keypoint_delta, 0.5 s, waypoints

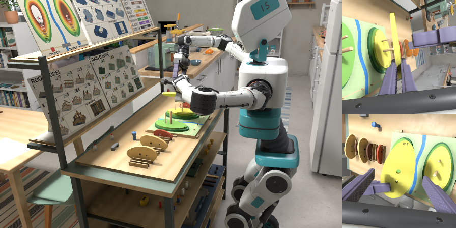R 17 487 1586, -18 86 -47, 31 50 80, 115. L 42 511 1525, 6 49 87, 19 -86 48, 9. Base. Camera 1574, -1 38 93, 100 4 0

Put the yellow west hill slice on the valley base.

R506524480486503508512500497 L501501502499506496503491505 B500500500
